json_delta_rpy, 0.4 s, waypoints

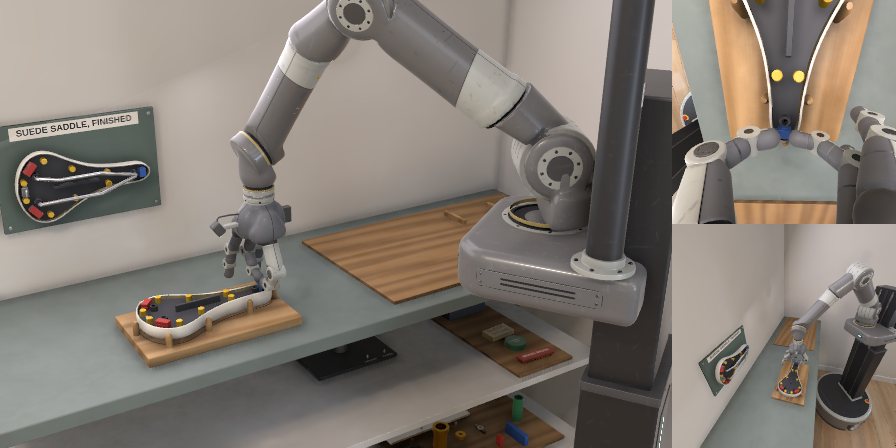R 599 33 61, 0 0 -100, 84 -54 0, 10, tips 0 -17 158, 30 95 176, 0 16 160, -30 95 176. Base. Camera -241 1350 803, 42 -83 -37, -89 -46 -1

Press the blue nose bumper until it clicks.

{"arm": {"position": {"x": -0.1, "y": -0.3, "z": 3.0}, "grip": 0.00, "thumb": {"thumb_x": 0.0, "thumb_y": 25.2, "thumb_z": -19.0}, "index": {"index_x": 0.0, "index_y": -0.1, "index_z": 0.1}, "middle": {"middle_x": 0.0, "middle_y": -38.8, "middle_z": -31.9}, "ring": {"ring_x": 0.0, "ring_y": -0.1, "ring_z": 0.1}}, "base": {"forward": -0.1, "left": 0.0, "turn_left": 0.0}}
